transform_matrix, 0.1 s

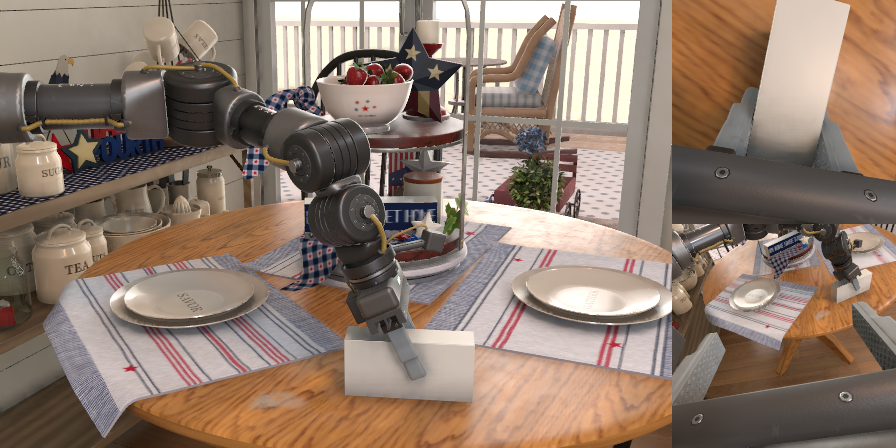R 455 -102 420, 2 95 -31, 100 -1 3, 110. L 715 439 45, 40 13 -90, 32 -95 0, 42. Camera 1021 -420 498, -42 86 -29, 90 43 -1
right matrix: -0.029 0.999 0.015 0.455 0.305 -0.006 0.952 -0.102 0.952 0.032 -0.305 0.420; gripper: 0.110
left matrix: 0.858 0.316 0.404 0.715 0.286 -0.949 0.134 0.439 0.426 0.000 -0.905 0.045; gripper: 0.042

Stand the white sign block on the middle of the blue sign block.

left matrix: 0.833 0.390 0.392 0.710 0.353 -0.921 0.165 0.436 0.425 0.000 -0.905 0.055; gripper: 0.032
